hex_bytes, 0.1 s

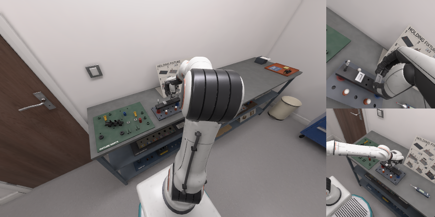R 56 523 673, 0 100 0, -44 0 90, 27, tips 22 42 176, 34 89 178, 9 91 177, -15 61 79, -31 60 72. Base. Head -28 45. Camera 658, 0 70 71, 100 0 0

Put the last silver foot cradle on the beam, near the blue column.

7D17E382A800800800E8A800800800800800800800800800800800800800800800800800800800800
